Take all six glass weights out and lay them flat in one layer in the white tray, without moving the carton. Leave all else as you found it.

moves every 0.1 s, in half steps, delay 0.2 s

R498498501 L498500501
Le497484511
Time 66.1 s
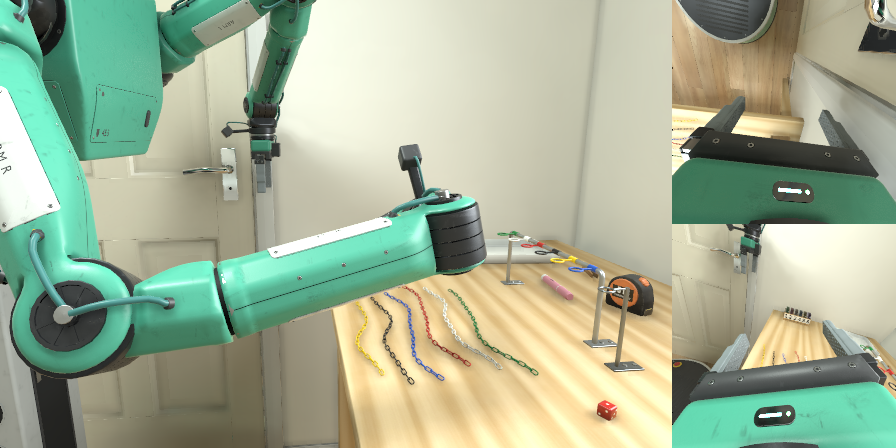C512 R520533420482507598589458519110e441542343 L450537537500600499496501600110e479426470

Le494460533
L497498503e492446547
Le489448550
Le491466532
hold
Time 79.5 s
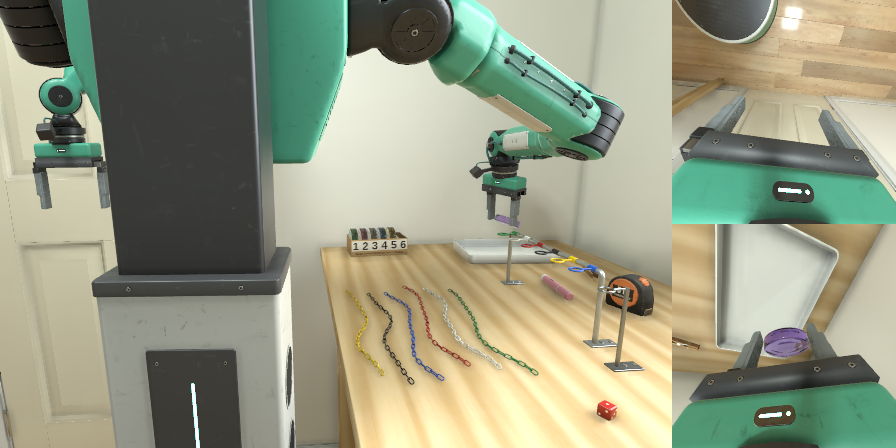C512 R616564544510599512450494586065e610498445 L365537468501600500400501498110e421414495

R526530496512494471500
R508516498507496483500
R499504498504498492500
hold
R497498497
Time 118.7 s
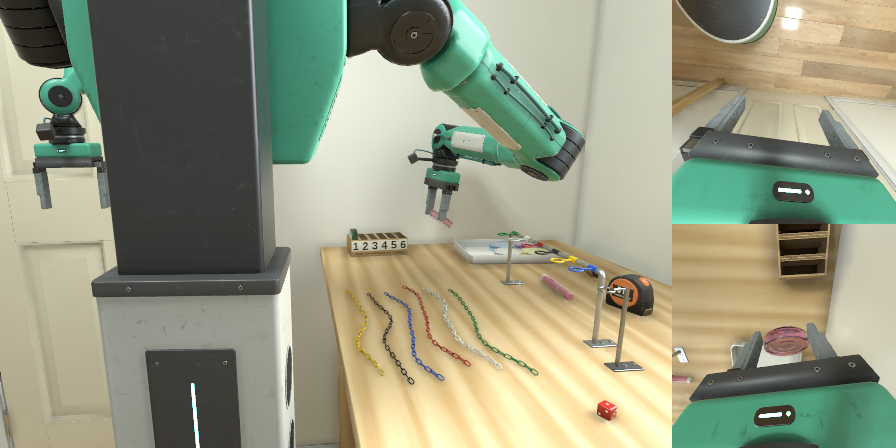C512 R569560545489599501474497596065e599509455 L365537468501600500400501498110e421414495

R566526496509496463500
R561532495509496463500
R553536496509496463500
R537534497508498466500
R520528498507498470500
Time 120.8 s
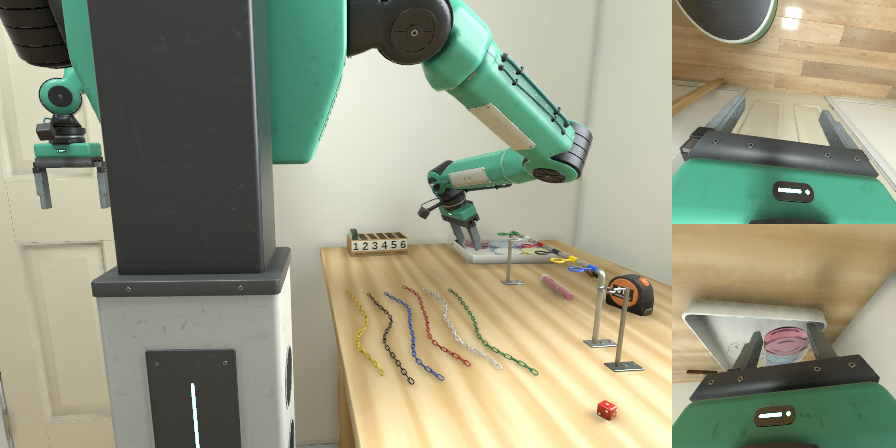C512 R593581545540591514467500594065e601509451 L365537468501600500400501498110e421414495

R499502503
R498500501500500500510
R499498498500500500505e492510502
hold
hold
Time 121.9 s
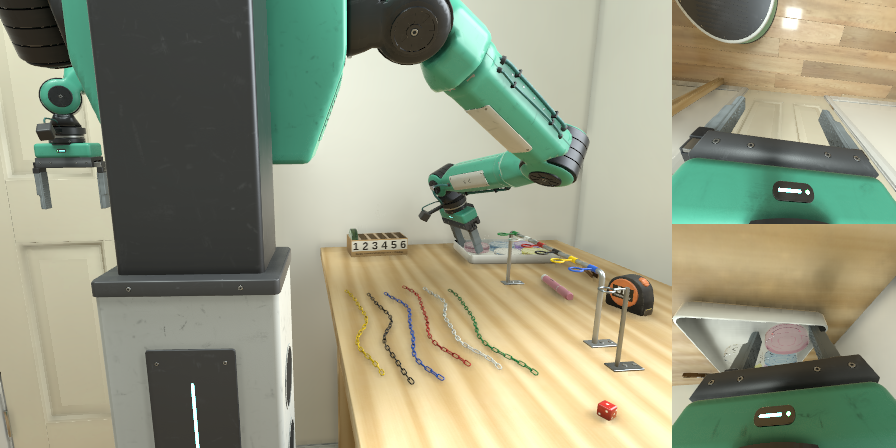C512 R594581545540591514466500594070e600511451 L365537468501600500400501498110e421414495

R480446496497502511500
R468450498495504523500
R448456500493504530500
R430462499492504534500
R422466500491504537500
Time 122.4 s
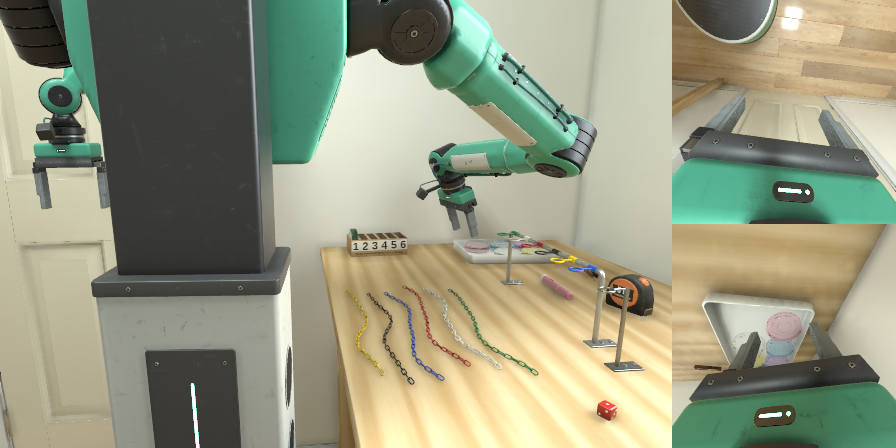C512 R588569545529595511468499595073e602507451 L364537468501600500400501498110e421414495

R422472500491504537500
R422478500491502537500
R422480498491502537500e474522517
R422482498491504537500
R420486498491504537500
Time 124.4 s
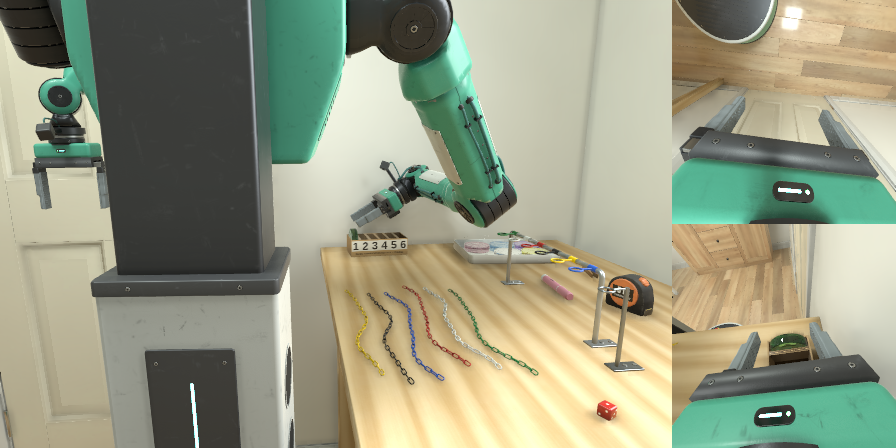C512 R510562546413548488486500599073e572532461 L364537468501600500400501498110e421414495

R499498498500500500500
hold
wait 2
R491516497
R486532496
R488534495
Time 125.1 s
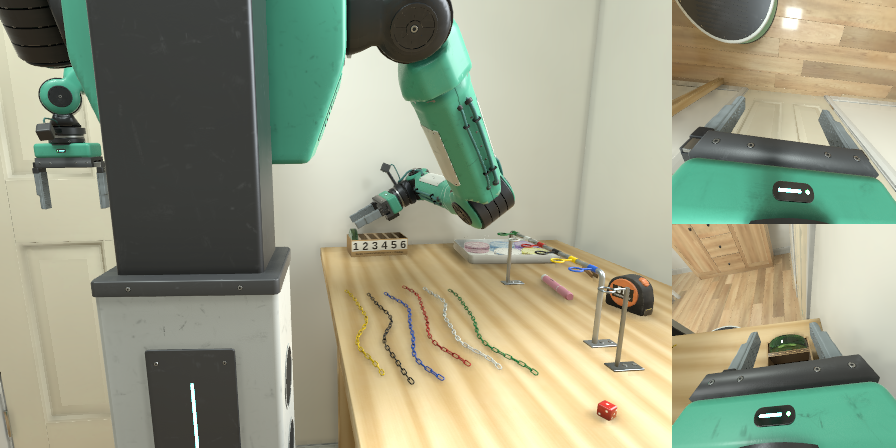C512 R510563546413547488486500599073e571532461 L364537468501600500400501498110e421414495

R495526497
R499516498
R499506498
hold
hold
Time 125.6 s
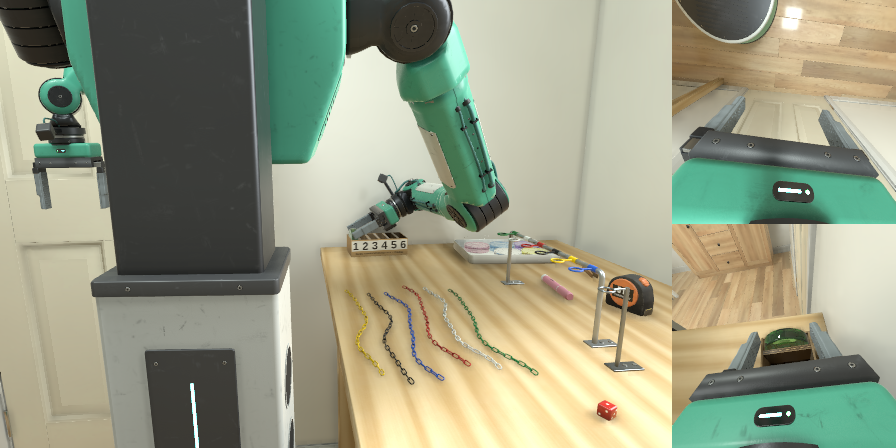C512 R508570546413547488486500599073e568534461 L364537468501600500400501498110e421414495

R499498498500500500460
R499498498500500500460
R499498498500500500460
R499498498500502500490
R499498498500502500490
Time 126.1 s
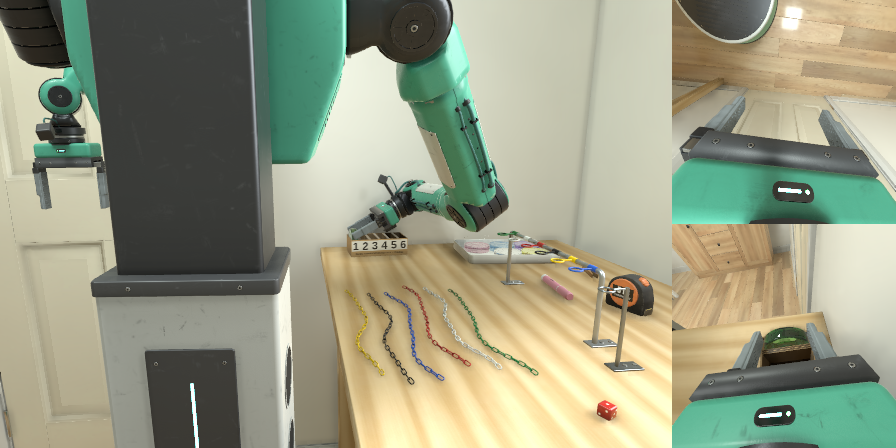C512 R508571546413547488486500599065e568534461 L364537468501600500400501498110e421414495

R499498496500500500490
hold
hold
R499498498
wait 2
R499488498
R499478498
R499462498e501498502
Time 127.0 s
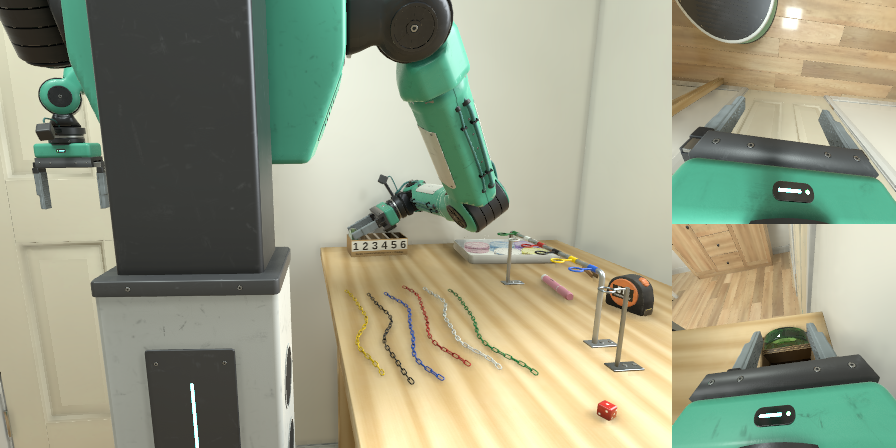C512 R508571546412547488487500599065e568534461 L364537468501600500400501498110e421414495

R499452498
R497444497
R501442496501500497500
R519450494503500489500
R539464490502502479500
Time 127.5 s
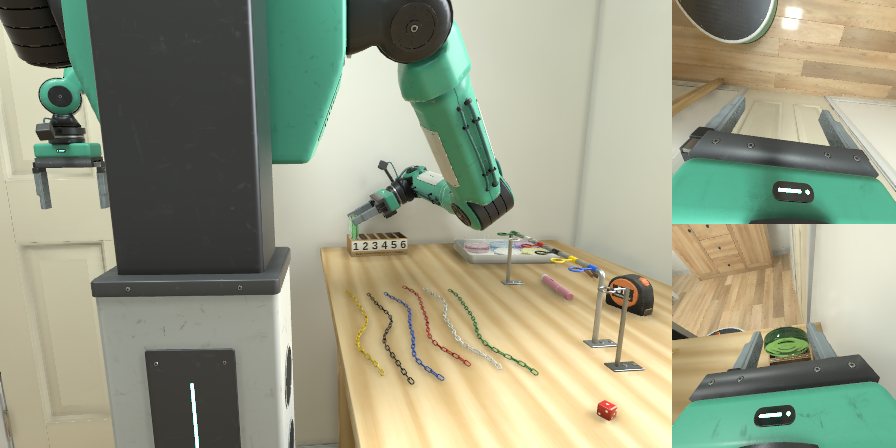C512 R508559546413547488487500599065e570533460 L364537468501600500400501498110e421414495

R556478484501502470500
R570488482502502466500
R576494482503502463500
R576500480503502463500
R576504480503502463500e538470488
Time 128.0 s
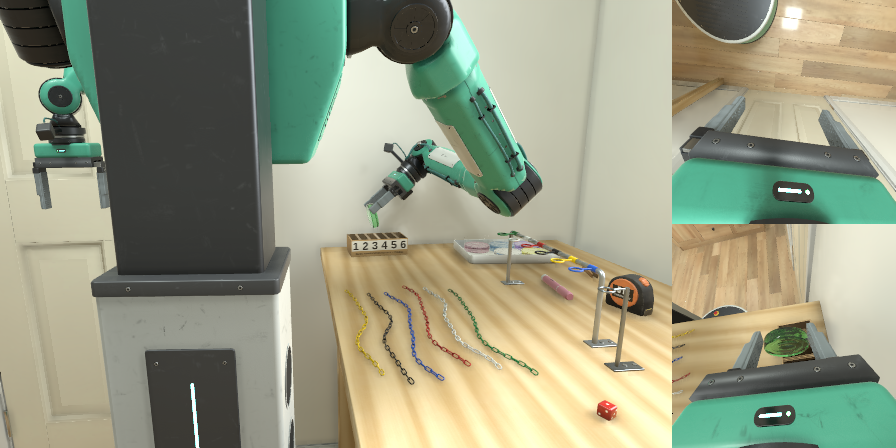C512 R523553543427568491489501599065e582526458 L364537468501600500400501498110e421414495

R576506482502502461500e534472487
R574506483502502461500
R574508481503502463500
R574510481503504463500
R576512482503504463500
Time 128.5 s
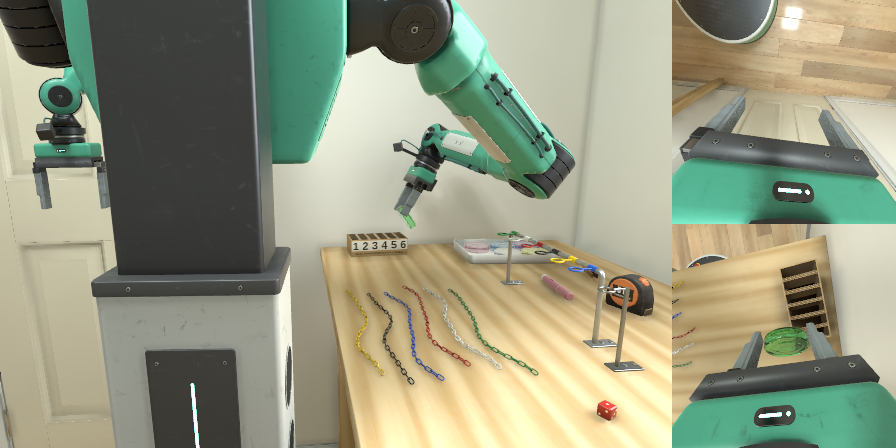C512 R544555538456590494491502600065e594517453 L364537468501600500400501498110e421414495

R576514482502502461500
R574516483502502461500
R572518481503502463500
R574520481503502463500e514490485
R574522483502504461500
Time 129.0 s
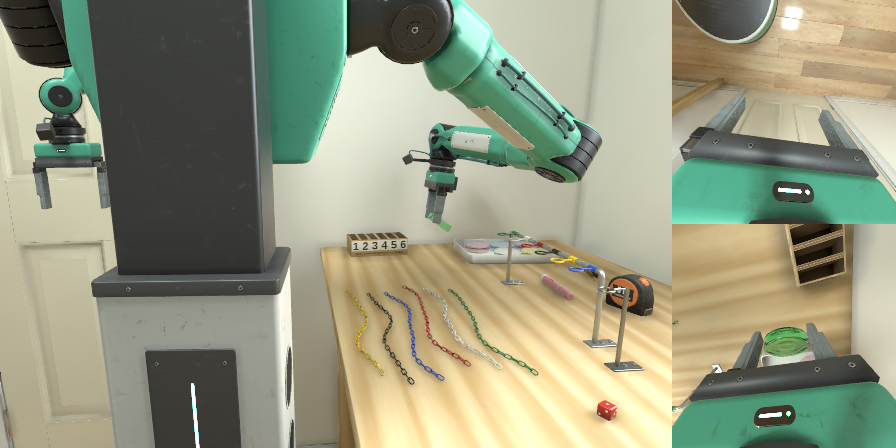C512 R565560534490599498495502600065e603509448 L365537468501600500400501498110e421414495

R570526482502504461500
R566530483503502463500
R558536486503502463500
R541536489502502466500
R521530493503502470500
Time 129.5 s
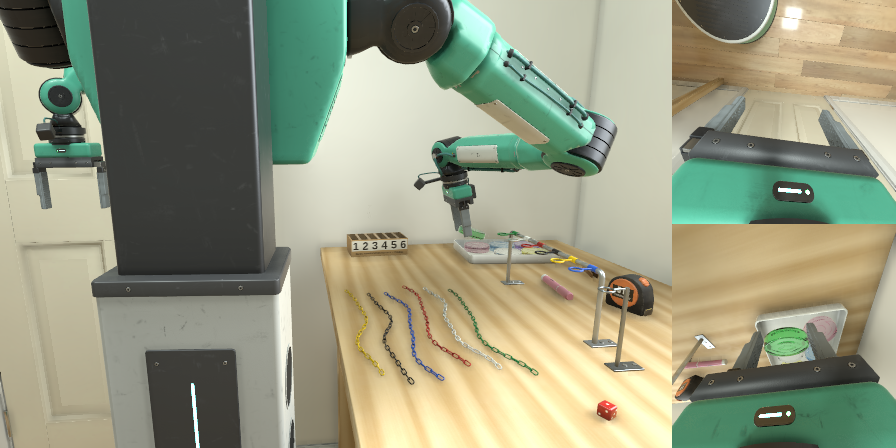C512 R585568529525597500498501600065e606506444 L365537468501600500400501498110e421414495

R508518498502502480500
R501506497
R499498498499500498500
hold
hold
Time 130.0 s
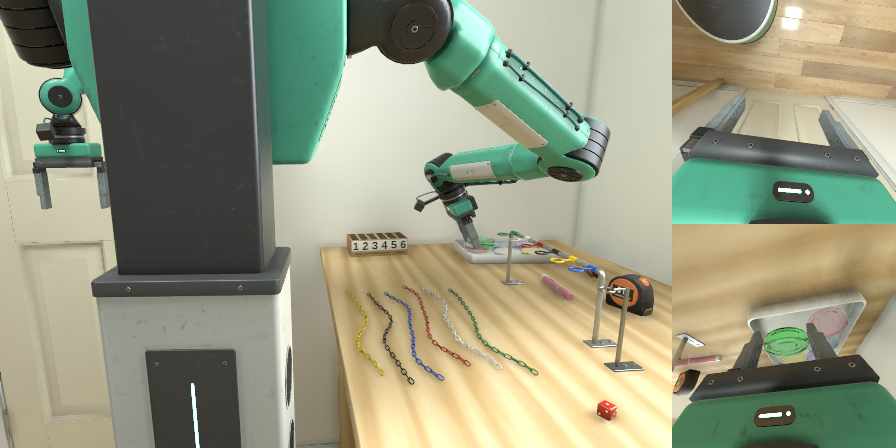C512 R590575529542591501499500600065e605508445 L364537468501600500400501498110e421414495

hold
R496512499
R495528497
R497530497
R499522498
R501514497
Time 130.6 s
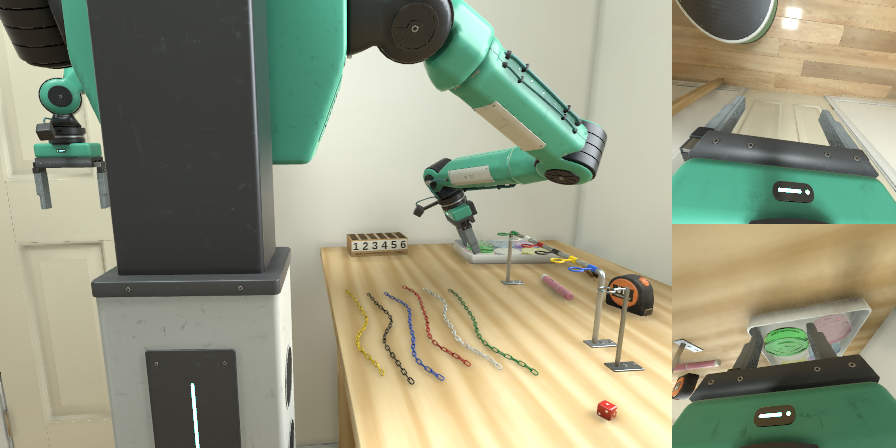C512 R590579529542591500499500600065e604509445 L364537468501600500400501498110e421414495

R501508497501500497500
hold
R499498498500500500510
R499498498500500500504
hold
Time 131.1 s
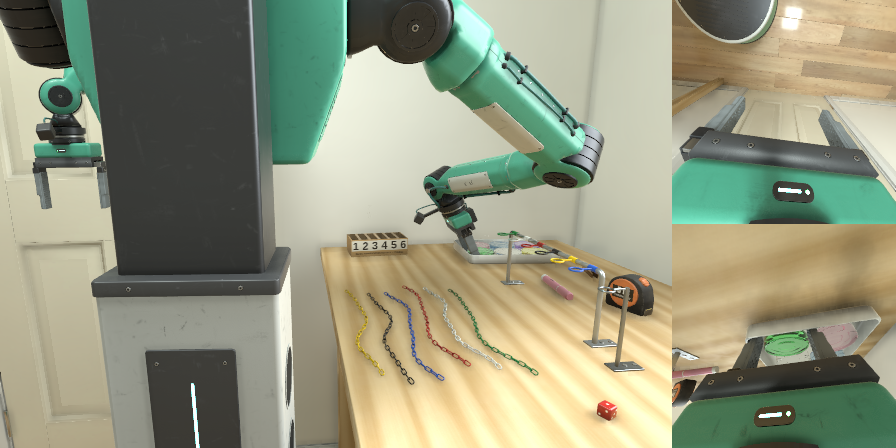C512 R590583529543590501499500600065e603511445 L365537468501600500400501498110e421414495

hold
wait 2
R497488499
R497478499
R497462499
R495448497500500500521
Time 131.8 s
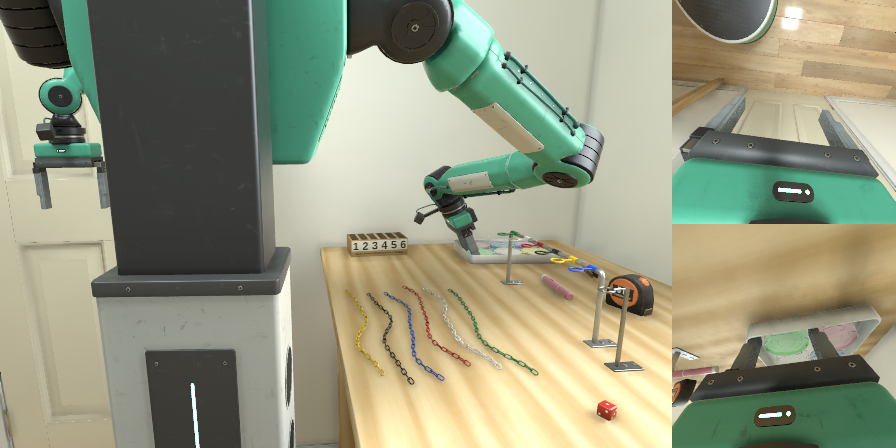C512 R590582528543590500499500600069e603511445 L365537468501600500400501498110e421414495

R489436497
R482428497e504488505
R485428499
R487438498
R489454497
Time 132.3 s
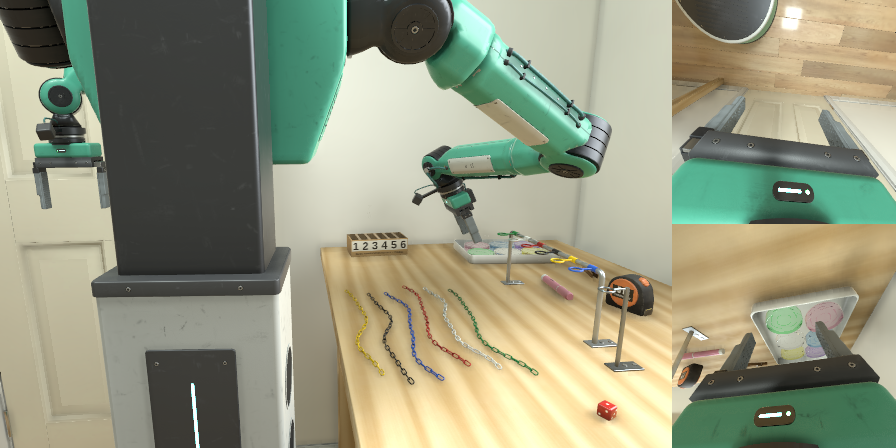C512 R588568529543591501499500600090e606506445 L365537468501600500400501498110e421414495

R491470499
R495484497
hold
hold
hold
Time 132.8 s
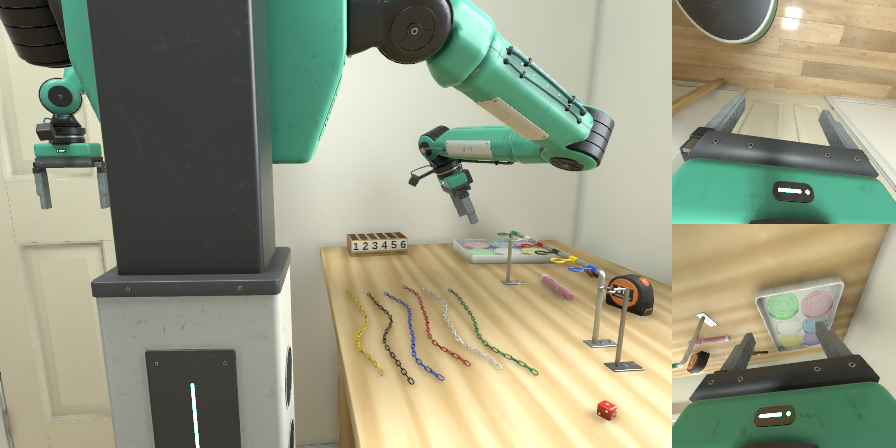C512 R586557529542591501499500600090e607503446 L364537468501600500400501498110e421414495

hold
hold
hold
hold
hold
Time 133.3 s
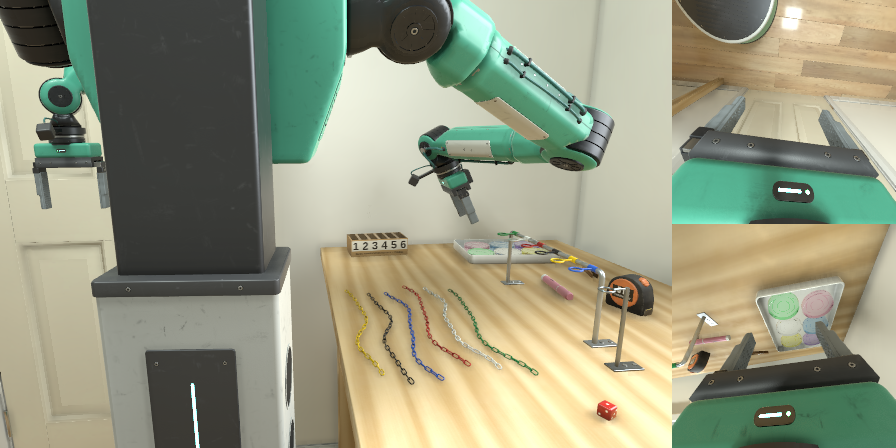C512 R586557528543591500499500600090e607503446 L364537468501600500400501498110e421414495

hold
hold
hold
hold
hold
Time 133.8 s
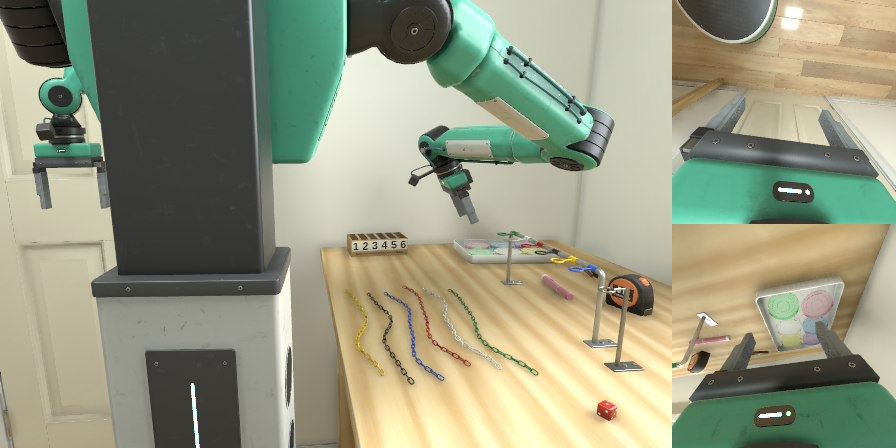C512 R586557528543591500499500600090e607503446 L364537468501600500400501498110e421414495

done
